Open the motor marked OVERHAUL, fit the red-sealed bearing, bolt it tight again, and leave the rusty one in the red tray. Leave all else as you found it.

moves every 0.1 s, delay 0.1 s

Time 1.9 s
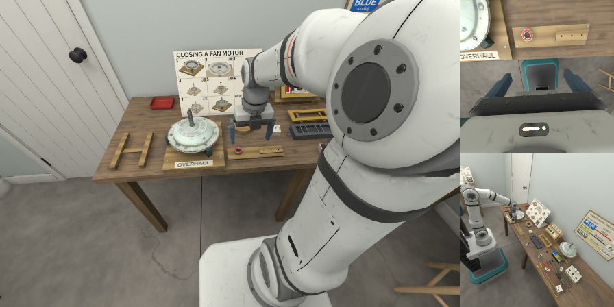C549 R516607361500600499599500515110e532512278 E492549

hold
R500498500
R500493500e500493500
R500485500e500484500
R500478500e500478500
R500474500e500478499
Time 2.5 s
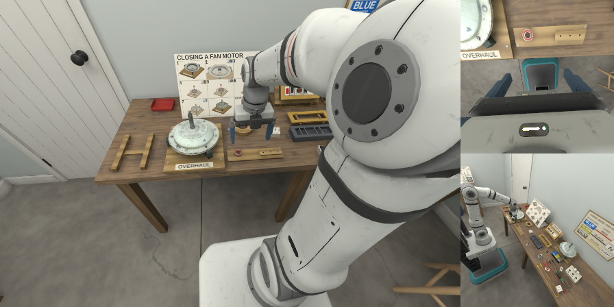C549 R516607362500600500599500515110e532514277 E492549

R500473500e500479498
R500476500e500479499
R500479500e500479500
R500480500e500479500
R500480500e500479500
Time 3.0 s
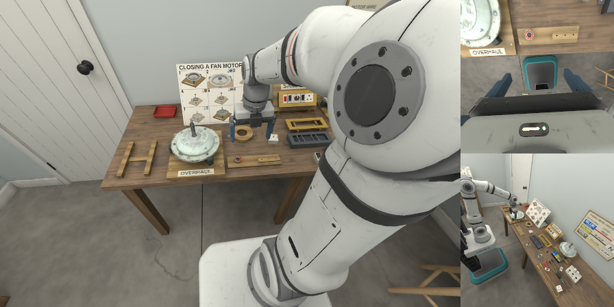C549 R516605361500600499599500515110e532513277 E492549

R500479500e500479500
R500479500e500479500
R500479500e500479500
R500480500e500479500
R500483500e500479501
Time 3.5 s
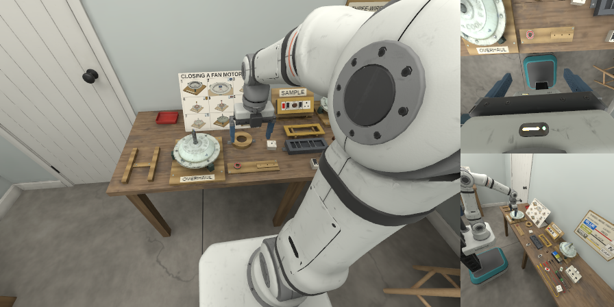C549 R516605361500600499599500515110e532513277 E492549

R500488500e500482503
hold
hold
hold
hold
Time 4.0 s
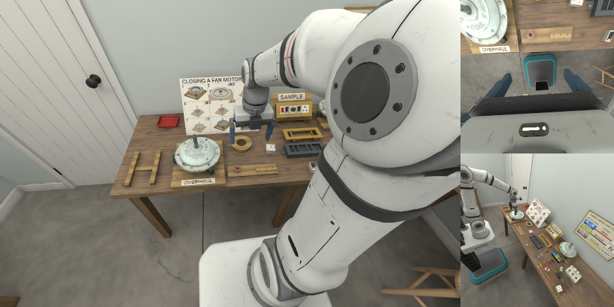C549 R516607362500600499599500515110e532512278 E492549

hold
B500500499
B500500493
B500500482
B500500465
R501500500 B500500449
B500500434
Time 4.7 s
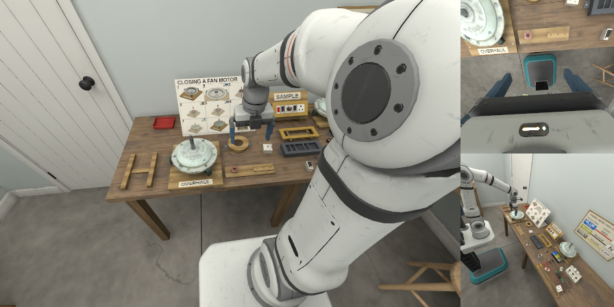C549 R516607362500600500599500515110e532512278 E492549

R501500500 B500500420
R501500500 B499499408
B500499398
B500498390
R501500500500501500500 B500498386
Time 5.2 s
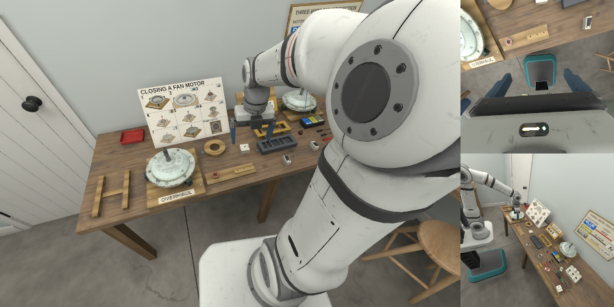C549 R516607362500600499599500515110e532512277 E492549

B500497383
B501496385
R501500501 B500496388
B499496395
R499499499 B500493408
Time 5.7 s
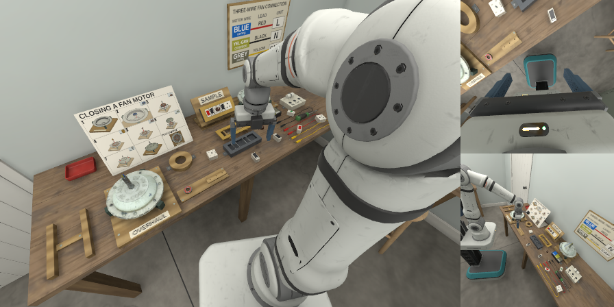C549 R517607362500600499599500514110e532512277 E492549

B500493422
R499500500 B499493435
B501492450
R500500501500499500500 B502491465
B504491474
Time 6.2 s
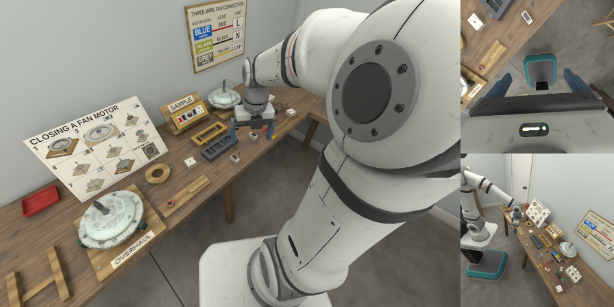C549 R516607362500600500599500514110e532512277 E492549

B509491473
B516491468
B522491462
B529492455
B535492445
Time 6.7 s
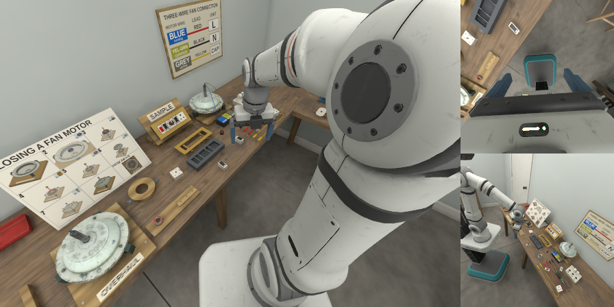C548 R516607362501600500599500515110e532512276 E492549

B538493437
B540493427
B544491420
R503501503 B545491414
B544493414
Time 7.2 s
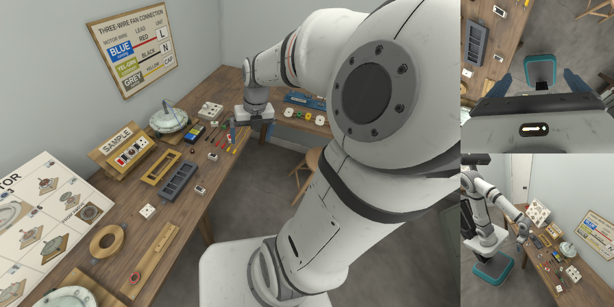C549 R516608361500600499599500515110e532512274 E492549

B545489417
B543488421
B536491426
B534487441
B529484454
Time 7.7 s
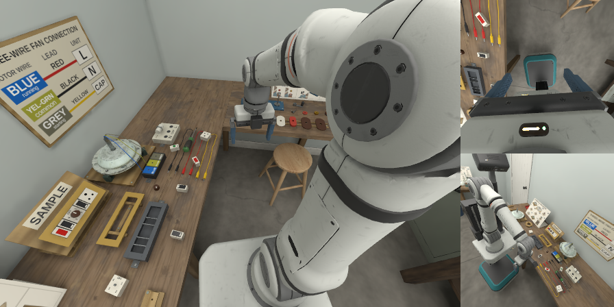C548 R517607362501600500599499515110e533512277 E492549

B520486459
B514484471
B509481490
R501501501
hold
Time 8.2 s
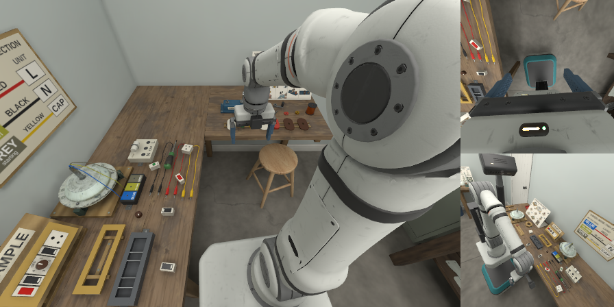C549 R516608361500600499599500515110e532512276 E492549

hold
hold
hold
hold
hold
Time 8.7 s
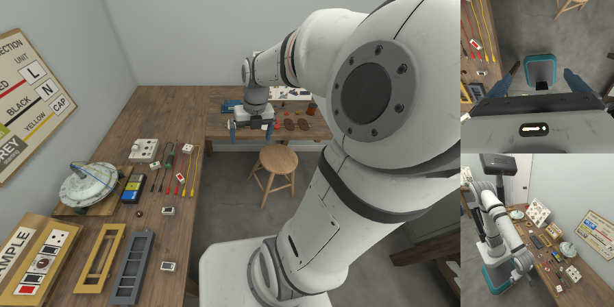C549 R516607361500600500599500515110e532512278 E492549

hold
B500500500 E502500
E519498
E549496
E583493
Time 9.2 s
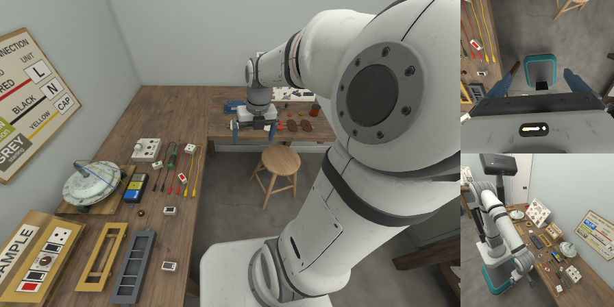C548 R521607361500600499599500511110e534512276 E494549

E607491
E614491
E601492
E570495
hold
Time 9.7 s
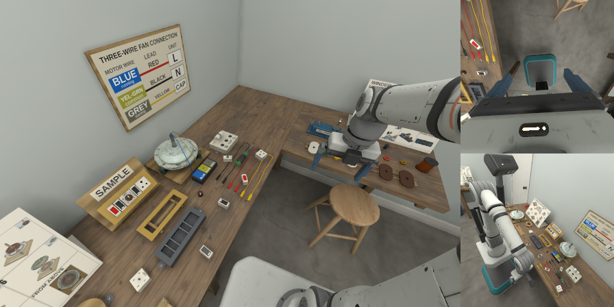C546 R583608333500600499592500460110e552513253 E525546

hold
hold
hold
hold
hold
R498502512500488500496
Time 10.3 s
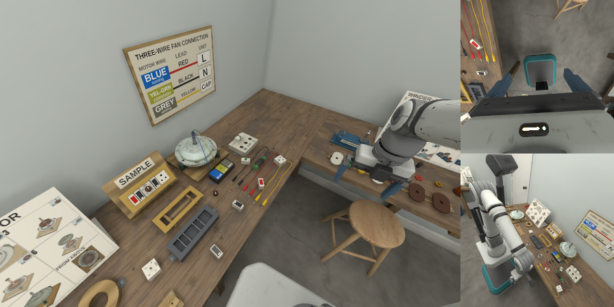C546 R592608325500600499588500452110e554513249 E530546

R496506526500476500489
R494511540500464500500
R490514547500456500493
R486516550500452500500
R483518551501451500493
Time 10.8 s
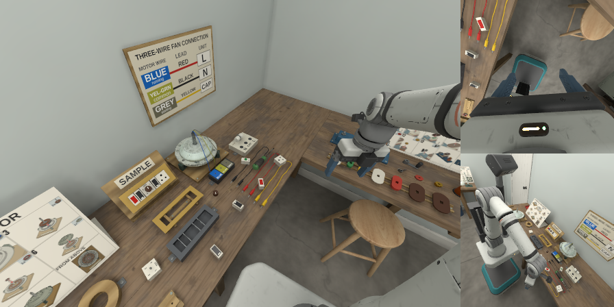C546 R588613343500600499600500508092e558515261 E530546

R480521550501451500500
R477523549501452500493
R474525548501452500500
R471526546501452500493
R469527542500453500500
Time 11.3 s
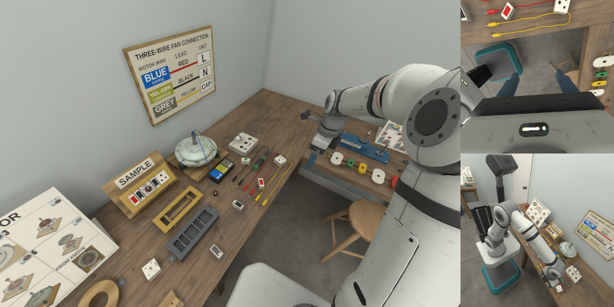C546 R577624366500600499564500577078e560523285 E530546

R467528540500454500494
R465530538501455501500
R464532535501455501493
R462533532501456500500
R461533530501457500495
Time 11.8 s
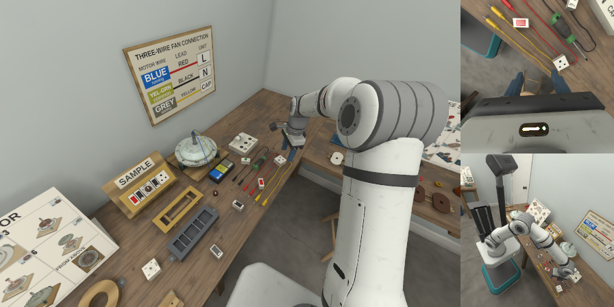C546 R557641388500600499476501597058e555535306 E530546

R461532526501458500500
R463531522501461501497
R471525516501470501500
R480517510501480500500
R490508505501490500500
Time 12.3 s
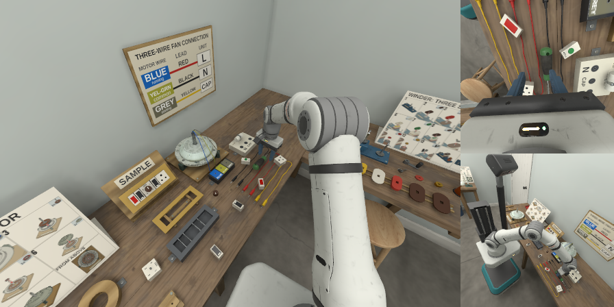C546 R538657399500600499421501562050e546549319 E530546

hold
R500500500
hold
R500500499500500500500
hold
R498506501500501500496
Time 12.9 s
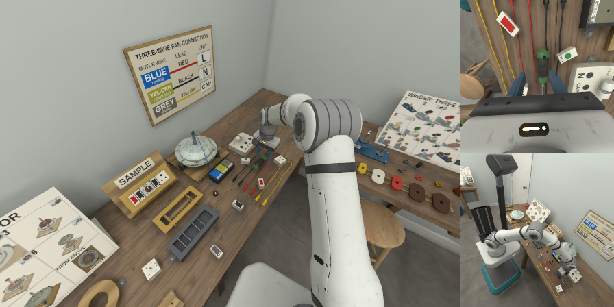C546 R537658400500600500418500557050e545551321 E530546

R494517504500504500500
R491529505500505500493
R491536505500505500500
R494534504500504500500
R497528502
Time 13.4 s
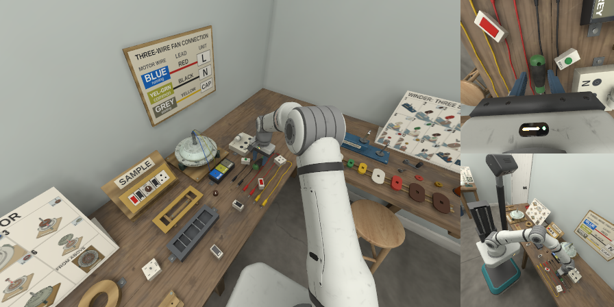C546 R533671402500600500422500562043e543557325 E530546

R500517500
R500507499
R500501500
hold
R500500500500500500460
R500500500500500500460
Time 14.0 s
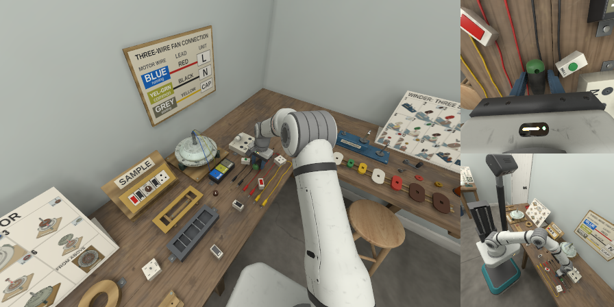C546 R533677402500600500423500563043e542562328 E530546

R500499500500500500460
R500499500500500500462
hold
hold
hold
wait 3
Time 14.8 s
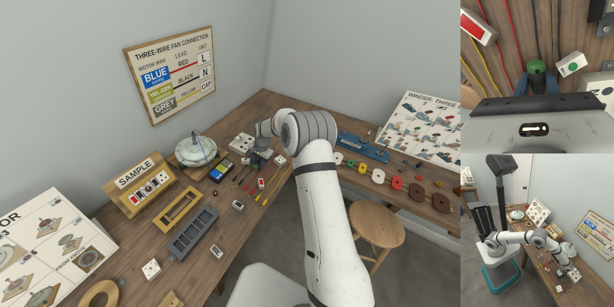C546 R533677402500600500423500563032e542562328 E530546

R501499499
hold
hold
hold
R500485498
R500469495
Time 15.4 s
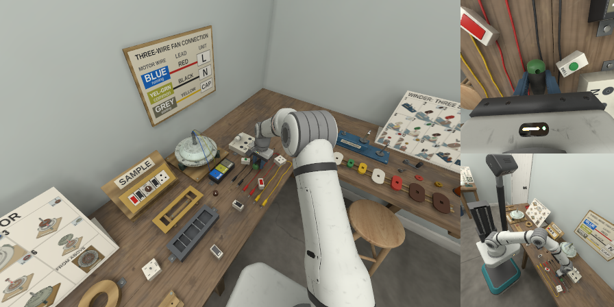C546 R533677402500600499423500563032e542562328 E530546

R500453492
R500446489
R501443484
R501445478
R501455465
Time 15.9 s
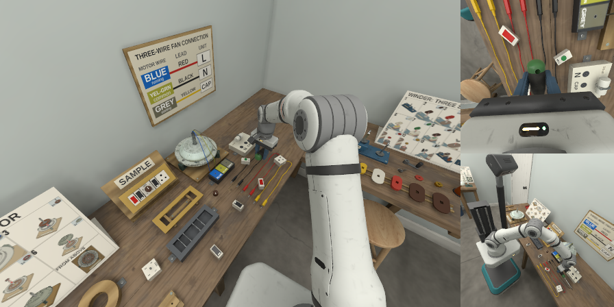C546 R533654397500600500423500563032e543547317 E530546

R501466453
R502475446
R502481443
R502484441
R502484441
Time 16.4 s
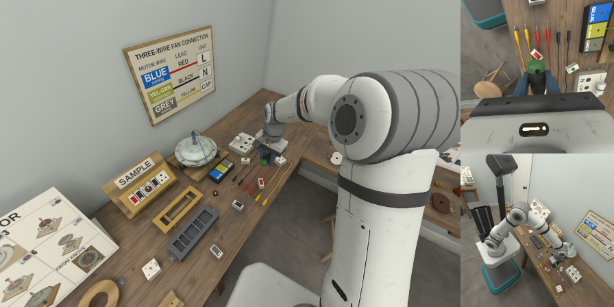C546 R535635370500600500423500563032e545528295 E530546

R502484443
R502486447
R501489458
R501492471
R500496486
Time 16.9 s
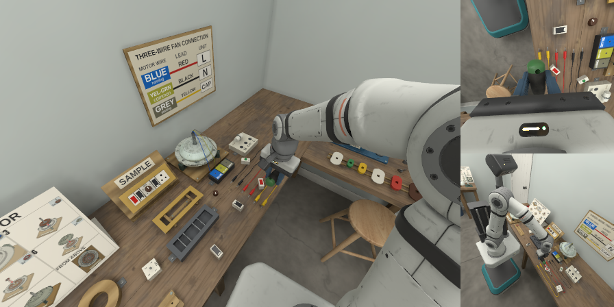C546 R537628344500600500423500563032e547517270 E530546

R500499496
hold
hold
B500500501
B499500511
B498500526
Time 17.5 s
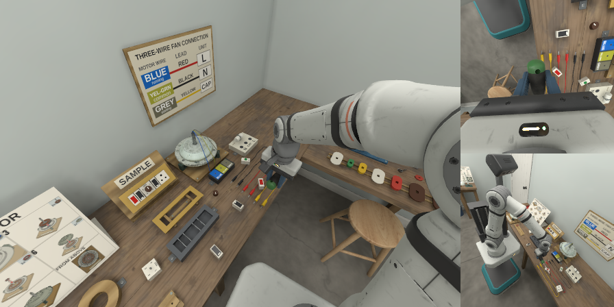C546 R537628342500600500423500563032e548516266 E530546

R499499499 B498500542
B499500547
B500501538
hold
B501501517
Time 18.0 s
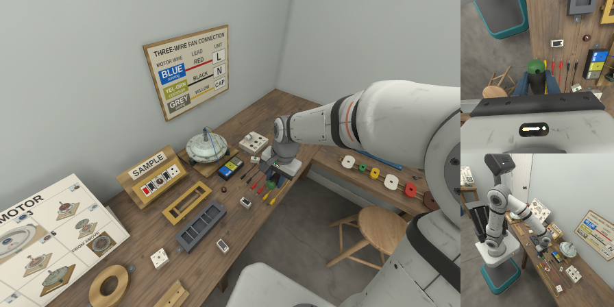C546 R537628342500600500423500563032e548516266 E530546

R501500500 B500501513
B499501513
B499501513
B499501513
B500501515
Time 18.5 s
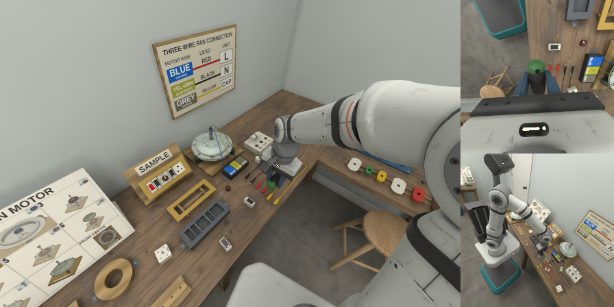C546 R537628342500600500423500563032e548516266 E530546

B500501517
B499501519
B499501520
B499502522
B499502524
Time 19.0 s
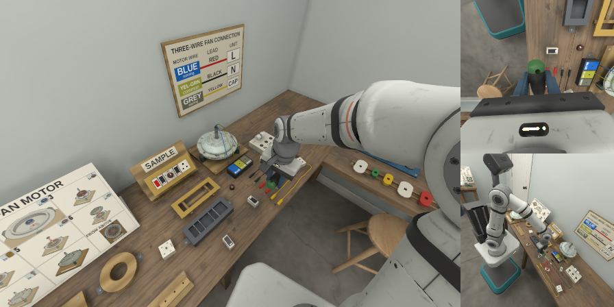C546 R537628342500600500423500563032e548516266 E530546

B499502525
B499502526
B499502527
B499502528
B499502528
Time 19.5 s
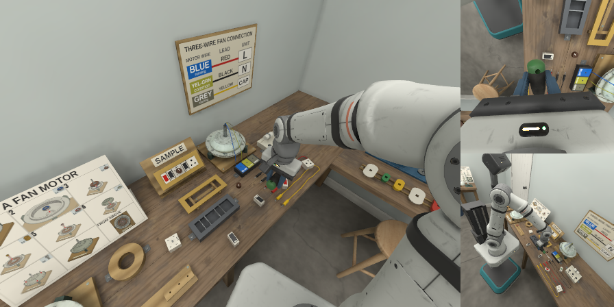C546 R537628342500600500423500563032e547516266 E530546

B499503528
B499503529
B499503530
B499503529
B499503529
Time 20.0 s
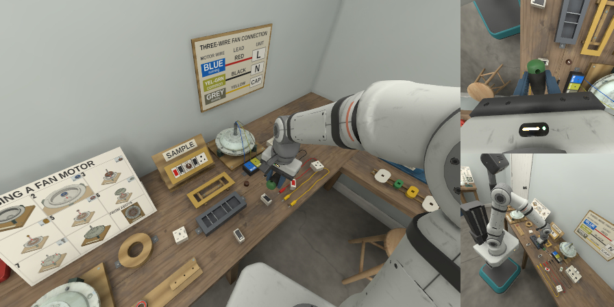C546 R537628342500600500423500563032e547516266 E530546

B499503529
B500504529
B500504528
B500504525
B500504524
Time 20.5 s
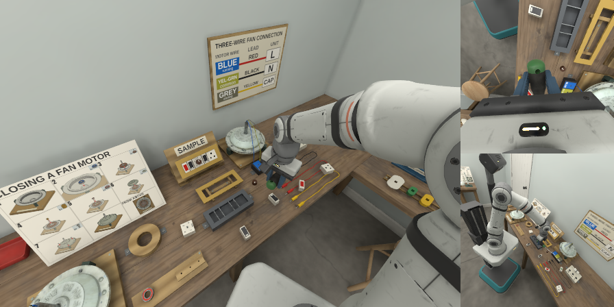C546 R537628341500600500423500563032e548516266 E530546

B501504523
B501504521
B501504519
B501504517
B501505515
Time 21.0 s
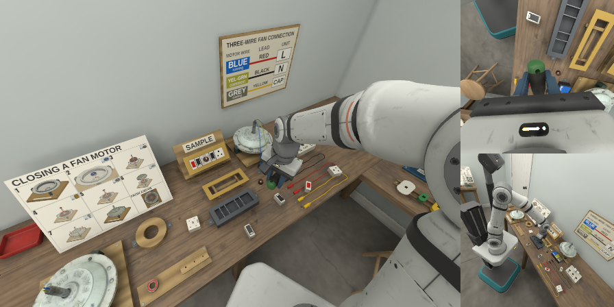C546 R537628342500600500423500563032e548516266 E530546

B501505513
B501505510
B501505508
hold
hold
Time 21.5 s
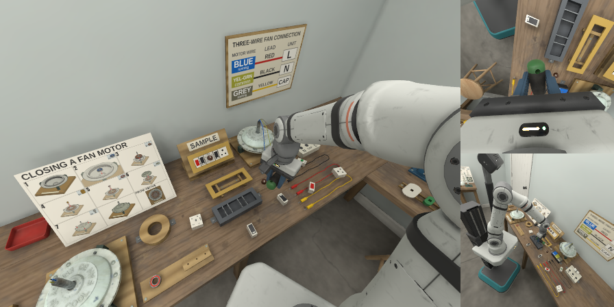C546 R537628341500600500423500563032e548516266 E530546

hold
hold
B500500500
hold
hold
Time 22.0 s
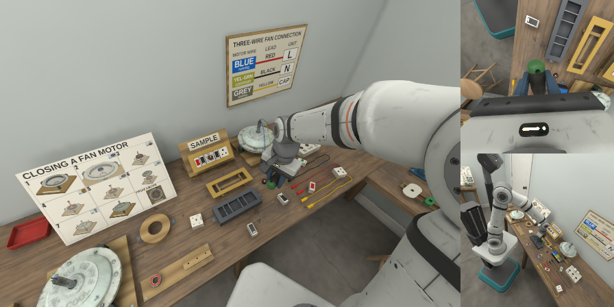C546 R537628341500600500423500563032e548516266 E530546

hold
hold
hold
hold
hold
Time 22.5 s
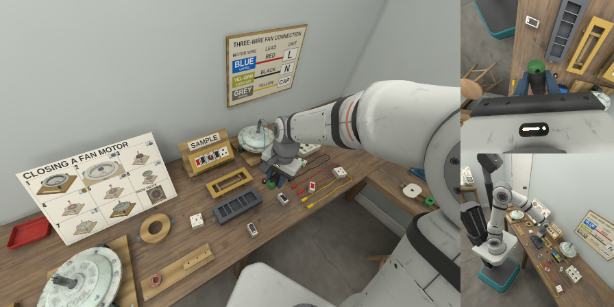C546 R537628342500600500423500563032e548516266 E530546

hold
hold
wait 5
B499500502
B492500513
B483500531
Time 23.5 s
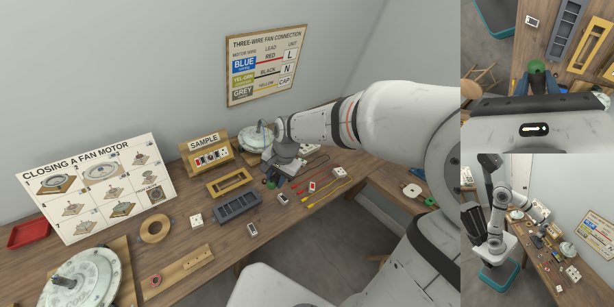C546 R537628342500600500423500563032e548516266 E530546

B475499551
R498499499 B473499563
B477499564
B487500553
B496499538
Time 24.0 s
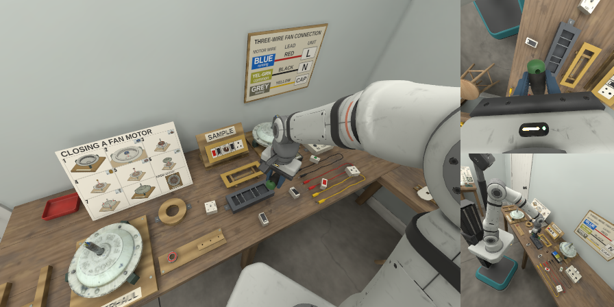C546 R536628342500600500423500563032e547516266 E530546

B500498527
B500497526
R500499498 B499497530
B499498535
B499498543
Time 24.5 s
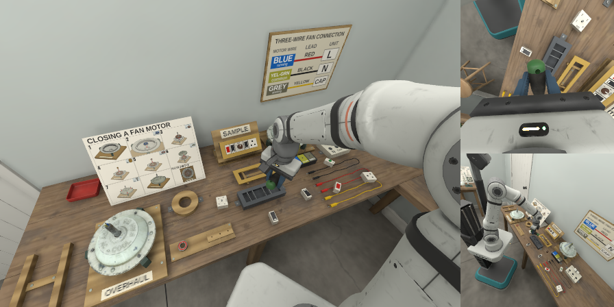C546 R536628342500600500423500563032e547516266 E530546

B499498551
B499498559
B500500567
B500500576
R499500500 B499499583
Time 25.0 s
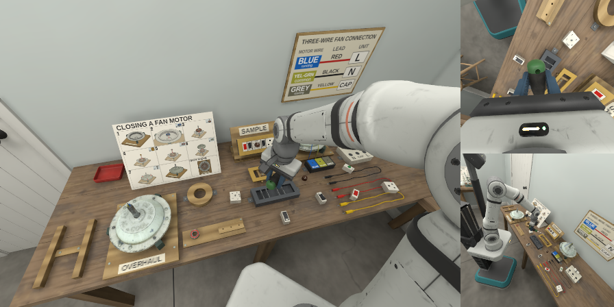C546 R536628341500600500423500563032e548516266 E530546

B500501590
B500501596
B499500602
B499502607
R499499501 B501505610
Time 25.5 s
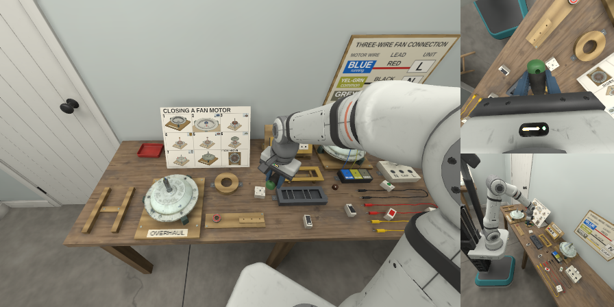C546 R536628341500600499423501563032e547516265 E530546

B498501611
B497502615
B502508608
B498504602
B495501604
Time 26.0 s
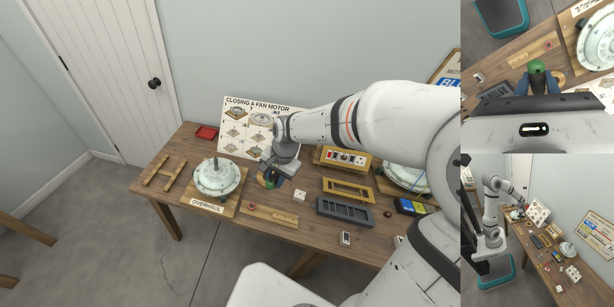C546 R536628341501600500423501563032e549516264 E530546

B498507604
B497507605
B495503604
B498507607
B499509603
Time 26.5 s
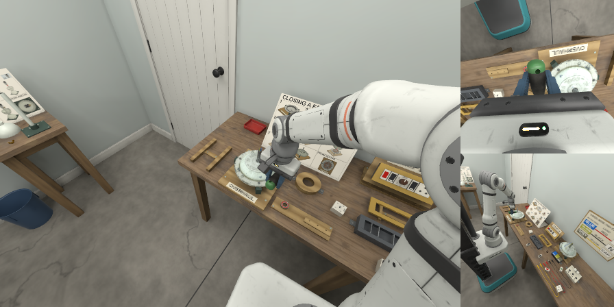C545 R536627342500600500423500563032e547516268 E530546

B496504597
B497506600
B500511593
B498507588
B498507588
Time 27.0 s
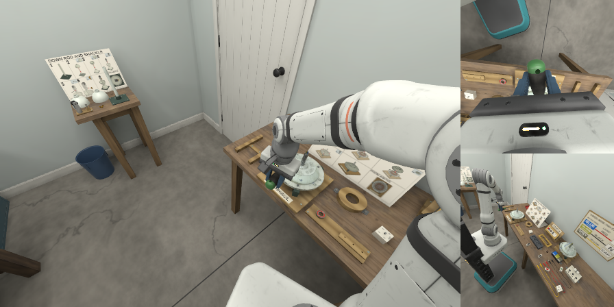C546 R536628341501600499423501563032e549516264 E530546

B502511580
B500509574
B499507571
R502497496 B501510565
B501510561
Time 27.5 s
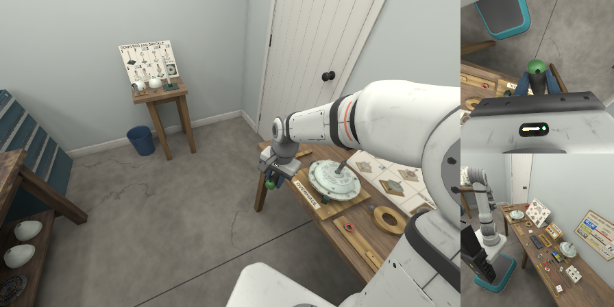C546 R536628342500600499423501563032e547516266 E530546

B500509554
B502510548
B502511539
B501510529
B500510522
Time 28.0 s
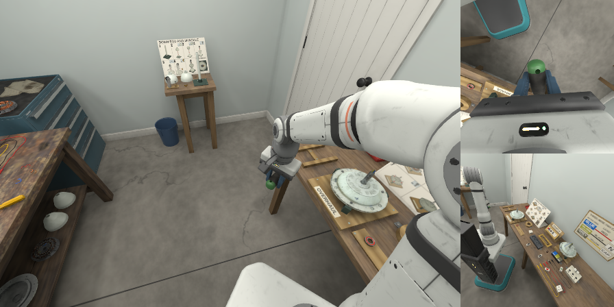C546 R536628341500600499423501563032e548516265 E530546

R500499500
R502501501
hold
R500499499
hold
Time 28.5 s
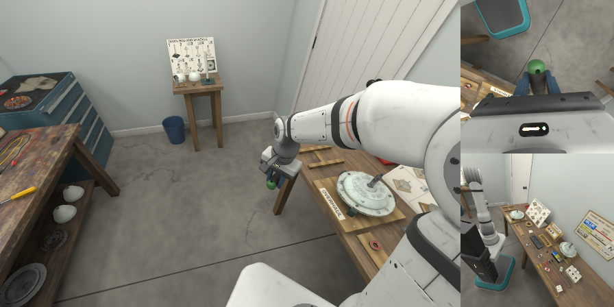C546 R537628341500600500423500563032e548516266 E530546

hold
hold
B500500500 E494499
E475498
E445497
